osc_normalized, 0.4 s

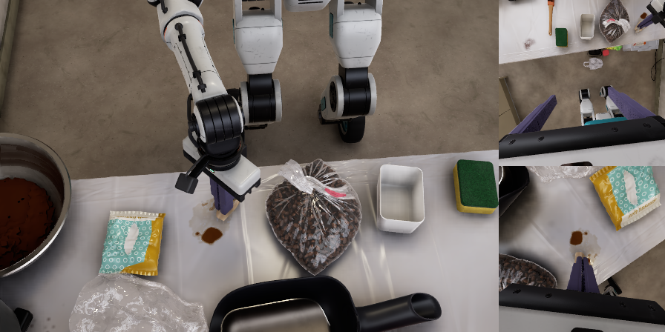R 628 -249 16, 1 0 -100, -74 -68 0, 3. L 392 126 370, 0 0 -100, 0 -100 0, 128. Camera 1117 -248 958, -51 5 -86, 8 100 0

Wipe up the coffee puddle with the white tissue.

[-0.040, -0.080, -0.001, 0.000, 0.000, 0.000, 0.91, 0.000, 0.000, 0.000, 0.000, 0.000, 0.000, -1.00]
